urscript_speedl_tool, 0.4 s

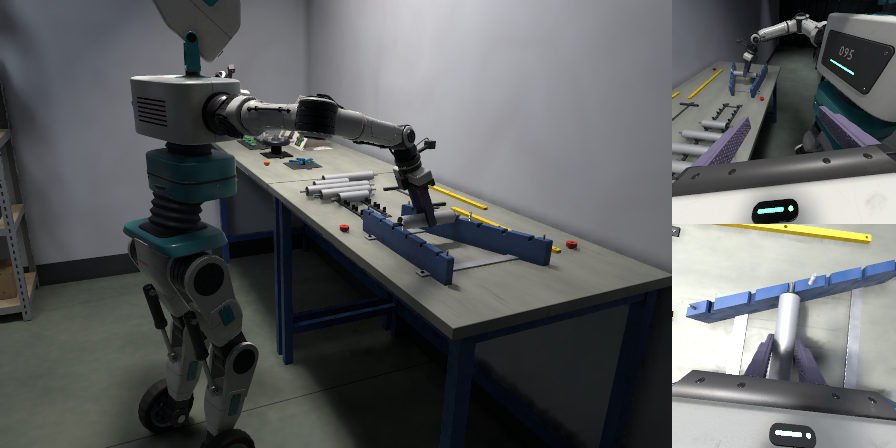R 264 447 1379, 36 92 16, 40 0 -92, 37. L -312 219 1815, 45 41 -80, -82 -18 -55, 128. Base. Camera 523, 0 32 95, 100 -1 0

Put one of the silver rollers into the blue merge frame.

speedl(in_tool([-0.011, 0.000, 0.029, 0.00, 0.00, 0.00]), a=5) # right
rq_move(200) # right
speedl(in_tool([0.000, 0.000, 0.000, 0.00, 0.00, 0.00]), a=5) # left
rq_move(0) # left
set_base([0.000, 0.000, 0.000])
